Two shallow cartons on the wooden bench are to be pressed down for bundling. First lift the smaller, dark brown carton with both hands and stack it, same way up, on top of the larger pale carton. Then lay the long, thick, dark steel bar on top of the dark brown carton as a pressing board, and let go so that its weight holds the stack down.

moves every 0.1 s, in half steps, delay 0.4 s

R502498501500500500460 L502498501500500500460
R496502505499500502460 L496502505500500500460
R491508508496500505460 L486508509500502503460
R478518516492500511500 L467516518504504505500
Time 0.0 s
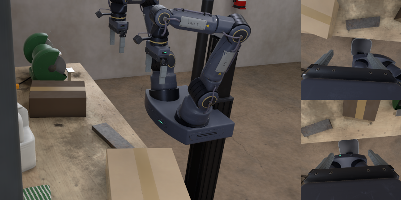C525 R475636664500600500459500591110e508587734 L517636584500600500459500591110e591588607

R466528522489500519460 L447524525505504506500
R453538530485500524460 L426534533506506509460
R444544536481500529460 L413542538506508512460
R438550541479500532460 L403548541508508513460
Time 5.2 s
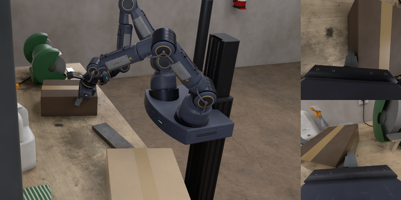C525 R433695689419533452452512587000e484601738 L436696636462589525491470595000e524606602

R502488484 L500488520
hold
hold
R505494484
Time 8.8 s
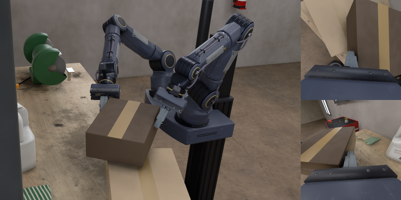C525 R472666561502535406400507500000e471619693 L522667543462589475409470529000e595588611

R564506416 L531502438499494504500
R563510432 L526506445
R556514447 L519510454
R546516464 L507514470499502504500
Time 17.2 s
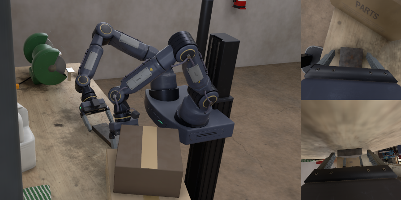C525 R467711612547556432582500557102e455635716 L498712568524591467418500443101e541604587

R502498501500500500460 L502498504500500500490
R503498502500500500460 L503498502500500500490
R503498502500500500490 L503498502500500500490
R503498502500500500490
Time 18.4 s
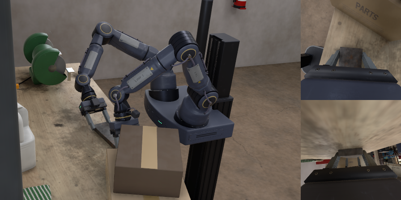C525 R467709612547557433582499557070e456634717 L498710568523591467418500443070e542603587

R500482503 L500476503e502502494
Le498504496
hold
hold
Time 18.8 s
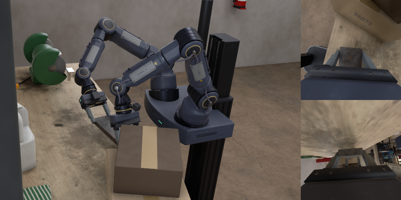C525 R467701612547557432582500557070e458629718 L498702569523591467418500443070e546600589

hold
hold
R501494506
L501490506
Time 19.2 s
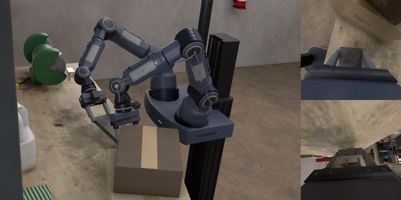C525 R467701612547556432582500557070e458629718 L498702568523591467418500443070e547600588

hold
R501494506
hold
R501492506 L500488503
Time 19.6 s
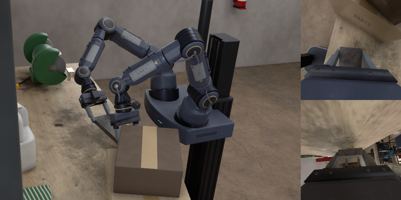C525 R467701612547556432582500557070e458629718 L498702568523591466418500443070e547600588

R502484504 L500480503
R502476504 L500472503
R502462504 L502458504
R501448506 L502444504
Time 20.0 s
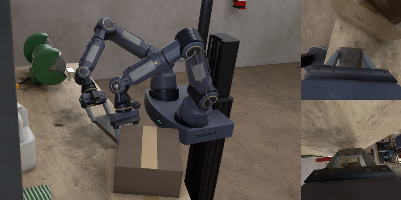C525 R467701613547556432582500557070e458629718 L498702569523591466418500443070e547600588

R501432506 L500428503500500500500
R502418504499502502500 L497414500500502500500
R505406506499506502500 L497402498500506500500
R511398505499510502500 L495394494498510499500
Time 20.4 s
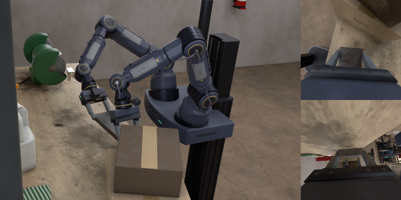C525 R467696613547556432582499557070e459626719 L498697569523591466418500443070e549599589

R516392499498512499500 L496388485498512499500
R518392489499512502500e541456508 L499390474498512499500
R525404469499512502500e535466493 L506402458498510499500
R531414451497512500500e532470476 L512412439498510499500
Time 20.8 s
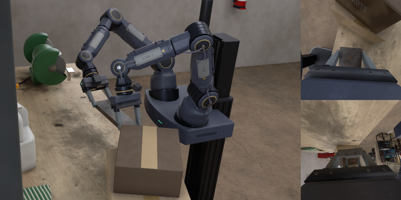C525 R468682613546556431583500555070e465617721 L497683568522592466417500445070e555595592

R540436435498512499500 L521436424498510499500
R544456423497512500500 L525454412498512499500
R547474416497512500500 L528474404498512499500
R547486416497512500500 L527484406497510500500
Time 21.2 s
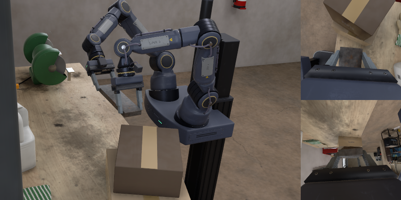C525 R472660608538557427589500546070e475607723 L497661561519592464411500454070e562592595

R548490414497512500500 L528488404497510498500
R548490414496512499500 L527488406497510498500
R546492414496512499500 L527490406497510500500
R546490414496512502500 L527490406497510500500
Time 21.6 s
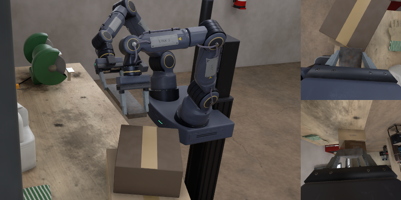C525 R482654591532557424592499538070e480602712 L502654542515592463407500462070e566592593

R548490414496512502500 L529488407497510500500
R548490414496512499500 L527488406496512499500
R546492414496512499500 L528488409497510498500e484534454
R544492416494512501500 L525490409497510498500
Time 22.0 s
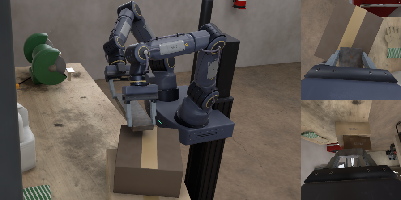C525 R492654572525557422595499530070e487602696 L507654521512592462404500471070e565595589

R542494422496510502500 L527494416497508500500
R537498430496508502500 L525496426497508500500
R527502443 L522500439496504499500
R518508456494502501500 L516506455
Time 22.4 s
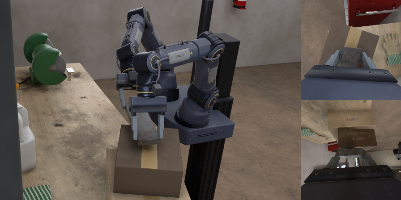C525 R502654553518558420598499521070e499604679 L513655500508592461402500480070e563600582

R508510476 L511510476
R504508491 L507508490
R502506501 L504506501
R499502504 L502504504
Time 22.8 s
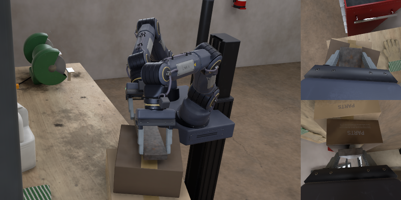C525 R509657538513558419599499515070e510611665 L517657485506592461401500485070e560608573

R498498506
hold
hold
R501492506500500500500 L501490506500500500500
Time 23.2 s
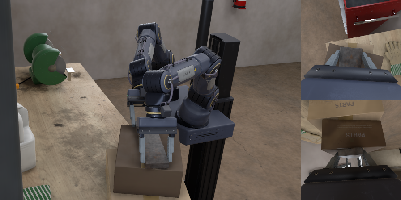C525 R511660535513557419599499515070e511615661 L518661482506592460401500485070e560610570

hold
hold
hold
hold
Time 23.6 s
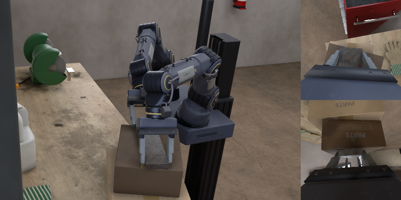C525 R511660535513557419599500515070e511615661 L518661482506592460401500485070e560611570

hold
hold
hold
R502498504500500500532 L502496504500500500532
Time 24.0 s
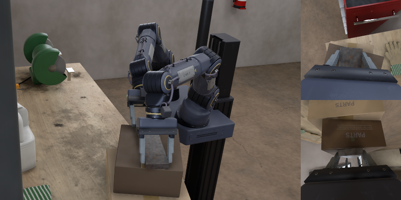C525 R511660535513557419599500515070e511615661 L518661482506592460401500485070e560611570

hold
hold
hold
hold
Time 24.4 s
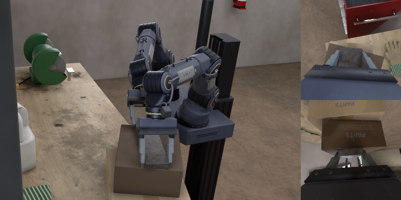C525 R511660535513557419599500515070e511615661 L518661482506592460401500485070e560611570

hold
hold
hold
R501496506500500500508 L502496504500500500508
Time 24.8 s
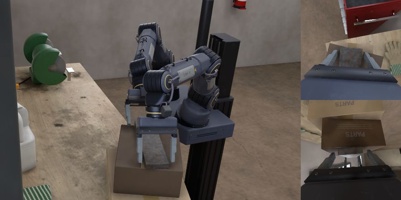C525 R511660535513556418599500515102e511615660 L518661482506592460401500485093e560611570

R497488510 L501490506
R494476518497500500500 L500478510498498499500
R495456531 L501456516
R499440549 L503438527
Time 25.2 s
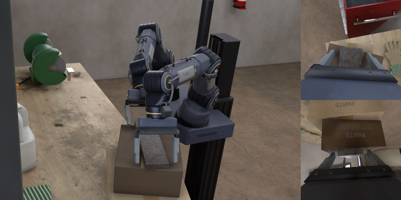C525 R511660535513557419599500515102e511615660 L518661482506592460401500485102e559611570

R507436575 L510432547
R516444593 L516436569
R520448604 L524444582
R521452607 L524450585
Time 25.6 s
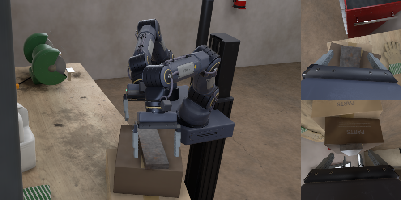C525 R510656538512556418599500515110e510612664 L518657483507591460401500484110e559610571

R517460595 L523458577
R515468578 L517464565
R511478555 L513476547
R508484536 L509484529
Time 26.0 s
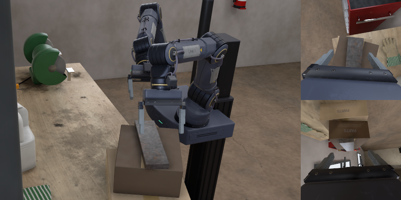C525 R513643558512555418599500515110e511597681 L522643497507591459401500484110e566600580

R504492518 L505492514
L502496507
hold
hold
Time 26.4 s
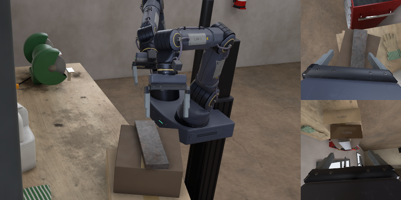C525 R515637572512555418599500515110e513589697 L525637509507591460401500484110e573594590

hold
hold
hold
hold
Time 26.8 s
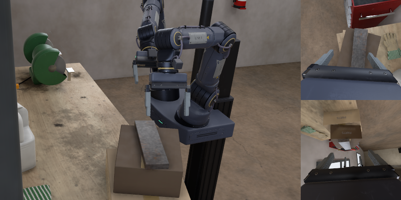C525 R516637573512556418599500515110e513589698 L525637510507591460401500484110e574593591

hold
hold
hold
hold
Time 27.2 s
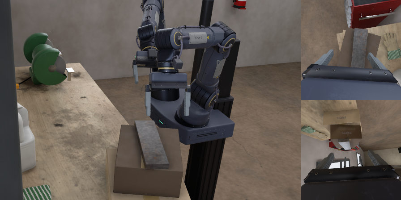C525 R516637573512556418599500515110e513589698 L525637510507591460401500484110e574593591

hold
hold
hold
hold
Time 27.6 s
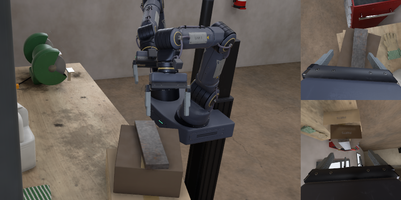C525 R516637573512556418599500515110e513589698 L525637510507591460401500484110e574593591

hold
hold
hold
hold
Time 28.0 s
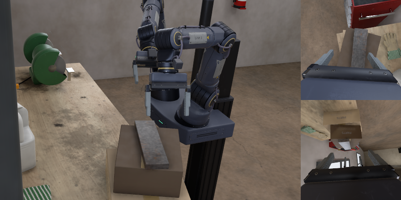C525 R516637573512556418599500515110e513589698 L525637510507591460401500484110e574593591

done
